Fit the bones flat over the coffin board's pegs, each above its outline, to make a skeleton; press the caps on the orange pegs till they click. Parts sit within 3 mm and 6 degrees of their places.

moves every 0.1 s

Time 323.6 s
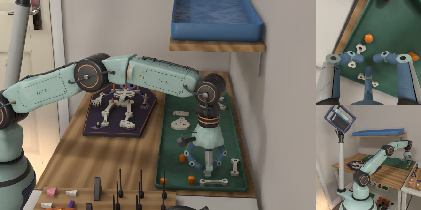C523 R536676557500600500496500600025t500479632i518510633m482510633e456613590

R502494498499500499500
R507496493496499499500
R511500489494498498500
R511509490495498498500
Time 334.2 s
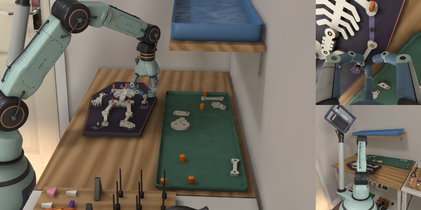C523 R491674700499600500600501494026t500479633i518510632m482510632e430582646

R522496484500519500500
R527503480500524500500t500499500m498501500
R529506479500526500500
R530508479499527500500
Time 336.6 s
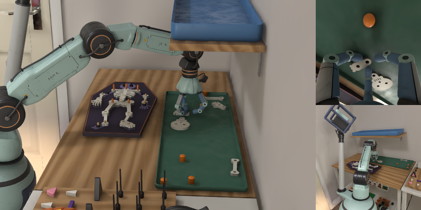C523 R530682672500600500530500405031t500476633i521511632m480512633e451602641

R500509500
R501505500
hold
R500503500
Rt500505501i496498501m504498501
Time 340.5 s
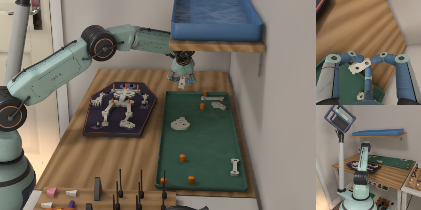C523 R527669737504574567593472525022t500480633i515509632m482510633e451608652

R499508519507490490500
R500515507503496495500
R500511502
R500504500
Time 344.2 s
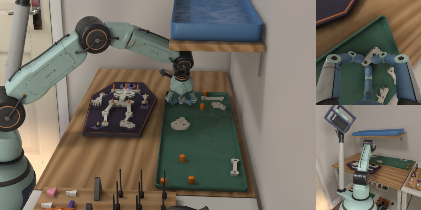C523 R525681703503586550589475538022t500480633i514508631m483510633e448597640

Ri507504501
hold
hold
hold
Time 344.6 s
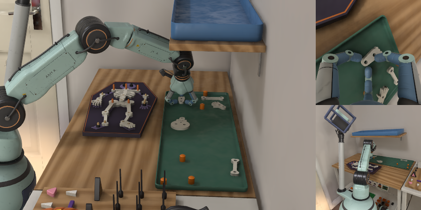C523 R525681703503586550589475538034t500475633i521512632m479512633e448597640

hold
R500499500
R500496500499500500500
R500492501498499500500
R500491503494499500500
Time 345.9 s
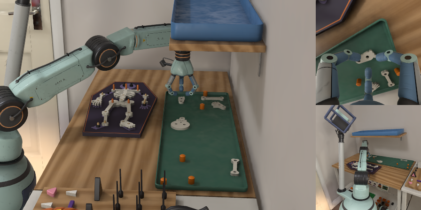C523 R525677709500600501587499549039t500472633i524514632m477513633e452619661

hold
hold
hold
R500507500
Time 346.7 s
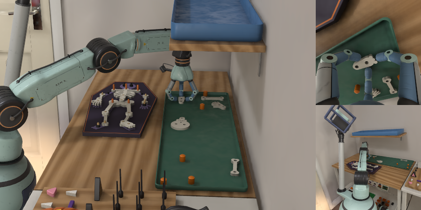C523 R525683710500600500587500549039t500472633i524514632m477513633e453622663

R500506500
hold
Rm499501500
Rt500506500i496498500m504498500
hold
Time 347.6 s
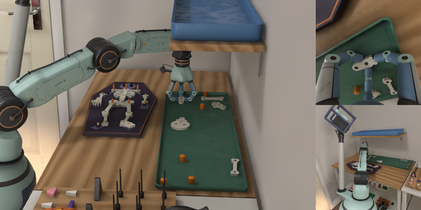C523 R525683710500600500587500549030t500477632i520511633m480511632e452621662

hold
Rt500502500i497498499m503498499
Rt500502500
Ri498499500
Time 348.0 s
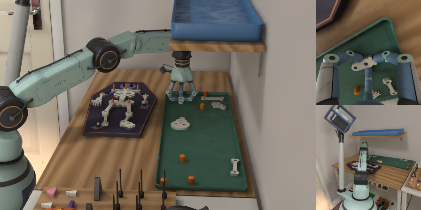C523 R525684710500600500587500549028t500477632i519511632m481511632e452621662

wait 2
R500498500
R500493499500499500500
R497489496500496500500
R492487492500493500500
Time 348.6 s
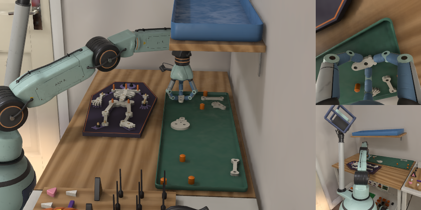C523 R525681709500600500586500552028t500477632i519511632m481511632e452619662

R484489485500486500500
R476491478500479500500
R471494473500476500500
R469497471500474501500
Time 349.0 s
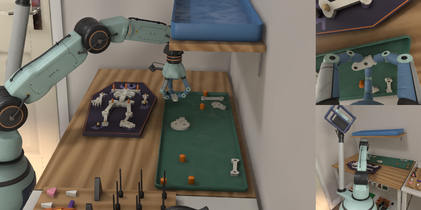C523 R515677700501600500568499573028t500477632i519511632m481511632e444599652

R469498471500474501500
R469496471500473501500
R469493472499473501500
R469491472499474500500
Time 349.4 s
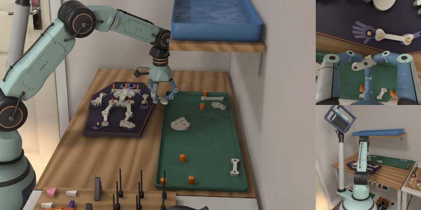C523 R502675687500600500533500595028t500477632i519511632m481511632e434584641

R469493472499474500500
R469496471499474501500
R470498472500474501500
R470499472500474501500
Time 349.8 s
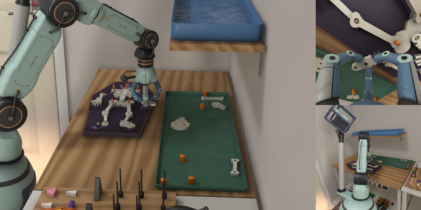C523 R488673674501600500494500600028t500477632i519511632m481511632e422573632

R469500471499474501500
R470500471499473501500
R470500472500473500500
R470500472500474500500
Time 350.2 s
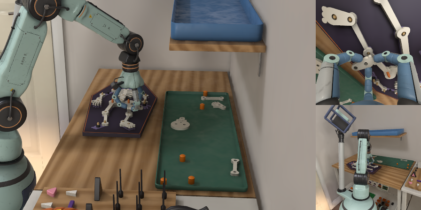C523 R475673662501600500455500589028t500477632i519511632m481511632e410567623

R469500471499474501500
R469500472499474501500
R470500472499474500500
R470500472499473500500
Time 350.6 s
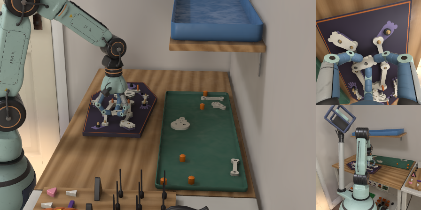C523 R461673649501600500423501564028t500477632i519511632m481511632e397563616

R471500473500475501500
R474501475500477501500
R480503481499482500500
R487504488499488501500
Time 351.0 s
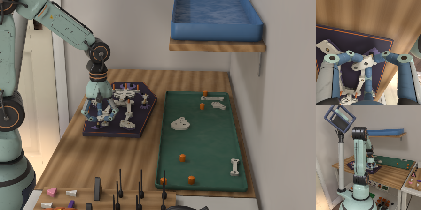C523 R450674638501600500406501535028t500477632i519511632m481511632e384561611

R493503494499494501500
hold
hold
R500500500
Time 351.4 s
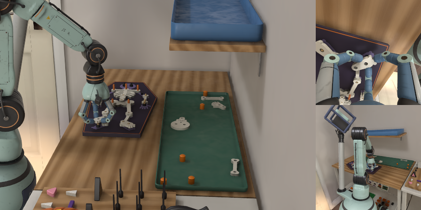C523 R448675637500600499405501530028t500477632i519511632m481511632e383561611

hold
R499501500
R498502500500500499500
R499503500
R500503500
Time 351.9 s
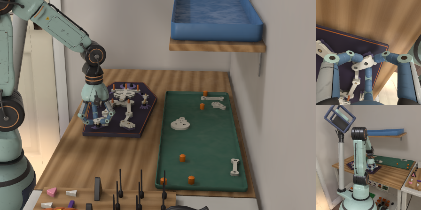C523 R448676637501600499405501530028t500477632i519511632m481511632e383561611

R500506500
R500508500
R500505500
R500502500
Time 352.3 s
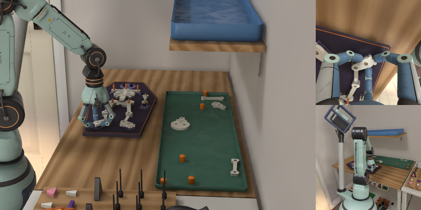C523 R448678637501600499405501530028t500477632i519511632m481511632e385561612

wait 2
Rm501498499
Rt500501500i499500500m500499500
Rt500499500i501501500m499501500
Rt500496500i503502500m497502500
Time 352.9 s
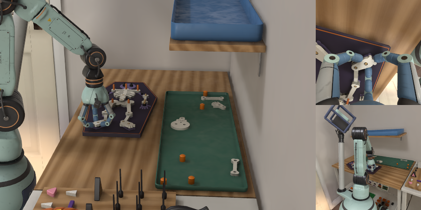C523 R448678637501600499405501530030t500477632i519511632m480511632e385561612

Rt500496500i504502500m497502500
Rm497502500
hold
Ri501501500
R500499500
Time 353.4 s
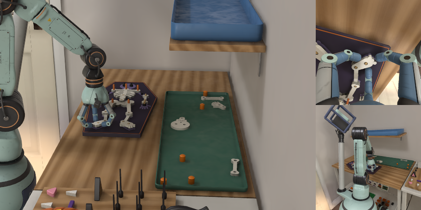C523 R448678637501600499405501530037t500473632i523513632m477513632e385561612

R500496500
R501491500
R507489496500501500500
R515489491500503499500t500506500i496497500m504497500
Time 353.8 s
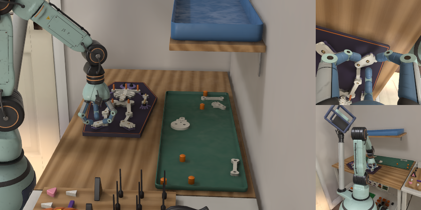C523 R449675636501600499405501530038t500473632i523514632m477514632e383561611

R528494485499506499500
R539498479499508498500t500502500i498499500m502499500
R546500475499509498500t500501499i498499498m503499498
R547501473499509498500t500501500i499499500m501499500
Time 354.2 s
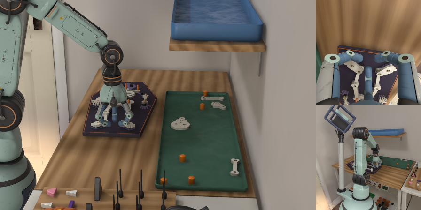C523 R467673626503600498409504542029t500478632i519511632m481511632e392562616

R546505474498509497500t500500499i497499499m502498499
R546508474498509497500i497499500m502499500
R546506474499509497500t500501500i499500500m501500500
R547504473499509497500t500502500i499499499m502499499
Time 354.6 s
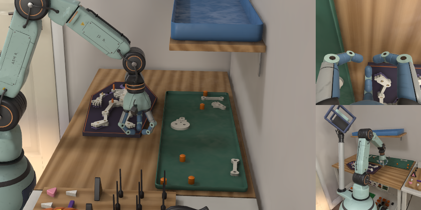C523 R488676615506600496416507554025t500478632i517510632m482510632e409566617

R547502474499509497500t500501501i502500501m499501501
R547501474499509496500
R548501473499509496500
R547501474499509497500
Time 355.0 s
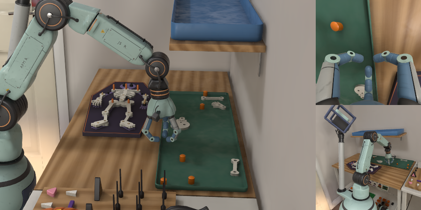C523 R509676603509599494425511565026t500479632i519510632m482511632e424573615

R548500474499510497500
R547500474499509496500
R547500473499509496500
R546501474499509497500
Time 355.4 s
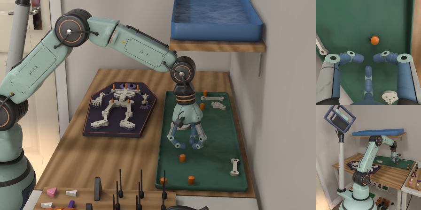C523 R530676591512599492435514575027t500479632i519510632m482511632e439585611

R547501474499509497500
R546502475500509496500
R545501475500509496500
R542501477499508496500
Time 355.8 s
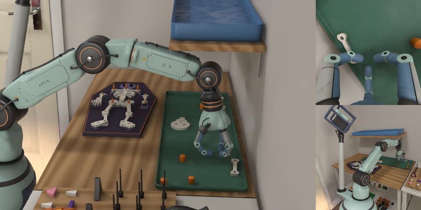C523 R550676580515598490447516583027t500479632i519510632m482511632e455604605

R534501482499506497500
R523500488500504498500
R511499494
hold
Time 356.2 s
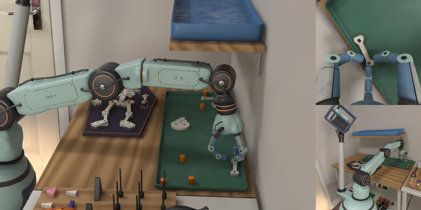C523 R558677576516598489451517586027t500479632i519510632m482511632e464624601

R501499500500500499500
hold
hold
R499496500500501500500
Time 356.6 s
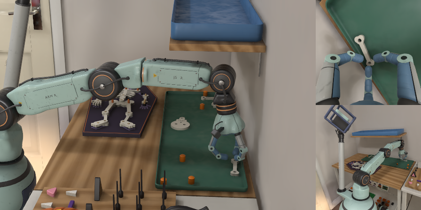C523 R559676576517598489452518586027t500479632i519510632m482511632e464623601

R498493498500502499500
R498495491501504496500
R498498483503508493500
R504500476504512490500
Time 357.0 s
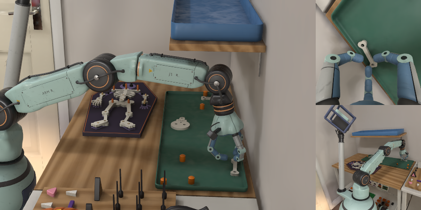C523 R558675571523597490461518590027t500479632i519510632m482511632e460616599

R511501472505514489500
R514501476504511491500
R513501485503507494500
R508500494
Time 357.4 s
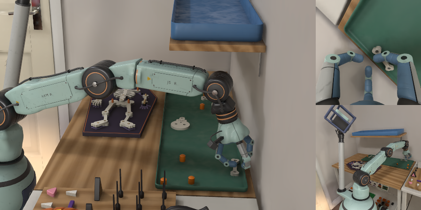C523 R564675562533594492477516596027t500479632i519510632m482511632e461620594

R503500498500501499500
hold
hold
R499496500
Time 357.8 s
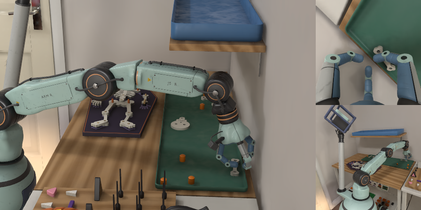C523 R564675562533594491477517596027t500479632i519510632m482511632e461621594

R497493502499499501500
R491496508498496503500
R486501515497493506500
R486505523496489509500
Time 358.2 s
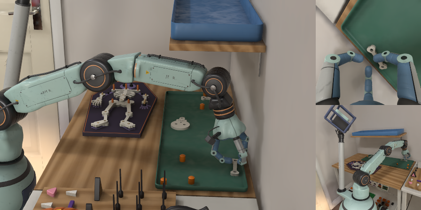C523 R560674566528596490469518593027t500479632i519510632m482511632e459615596

R491508527495486511500
R498508524496488510500
R503505516498492507500
R503503508499496504500
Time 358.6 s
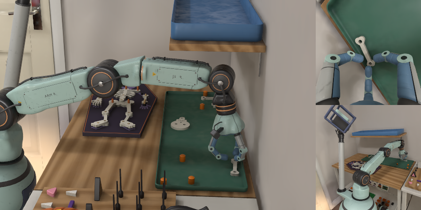C523 R559677575517598489452518586027t500479632i519510632m482511632e463621601

hold
hold
hold
R499496499
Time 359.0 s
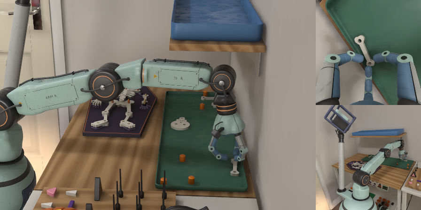C523 R559677576516598489452518586027t500479632i519510632m482511632e464624601

R498492497501501499500
R498494491502505496500
R498499484502508493500
R503500477503511490500
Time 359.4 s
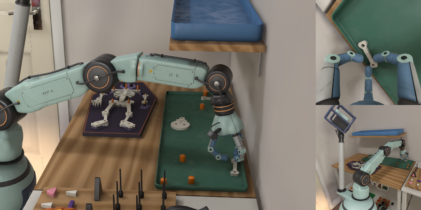C523 R558675572521597490459519589027t500479632i519510632m482511632e461617599

R510500473505514489500
R513501477505511491500
R513501485503507494500
R508500493
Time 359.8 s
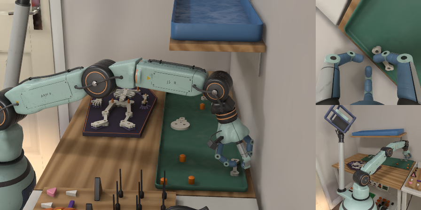C523 R564675562533594492477517596027t500479632i519510632m482511632e460619594

R503501498500501499500
hold
hold
R499496500
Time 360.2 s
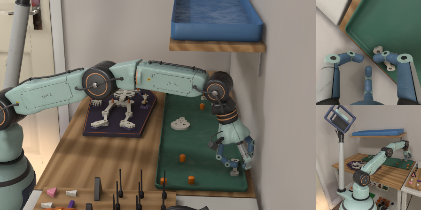C523 R564675562533594491477517596027t500479632i519510632m482511632e461620594

R497493502500499501500
R492496508498496503500
R487501515497493506500
R487505523496489509500
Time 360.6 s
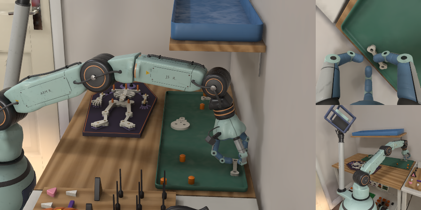C523 R560674567528596491469518593027t500479632i519510632m482511632e459615596

R490508527495487511500
R497508523496488510500
R503505516498492507500
R503503509499496504500
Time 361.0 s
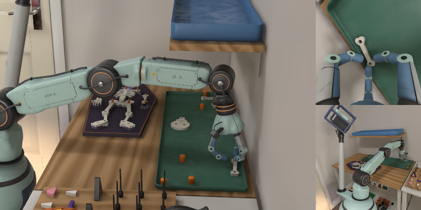C523 R559677575517598489453518586027t500479632i519510632m482511632e463622600

R501501503
hold
hold
R500496499
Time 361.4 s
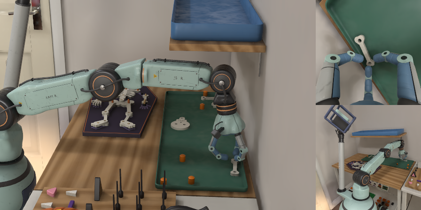C523 R559676576517598489452518586027t500479632i519510632m482511632e464624601

R499493497500501499500
R498495491501504496500
R499498484503508493500
R504500476504512491500
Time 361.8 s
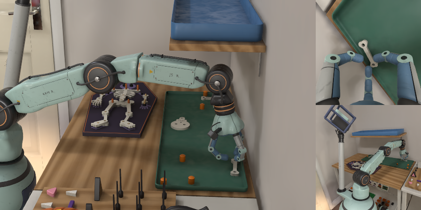C523 R558675572521597490459518589027t500479632i519510632m482511632e461617599

R510501473505514489500
R513501477504511490500
R511500485503507494500
R507500493501504497500
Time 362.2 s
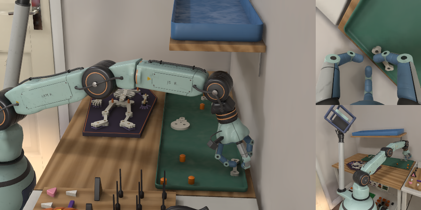C523 R564675562532594492477516596027t500479632i519510632m482511632e461620594

R503500497
hold
hold
R499496501500499500500
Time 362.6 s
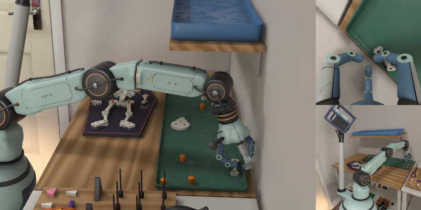C523 R564675562533594491477517596027t500479632i519510632m482511632e461621594

R497493503500499501500
R491496508499497503500
R486502514497493505500
R486506523496489509500
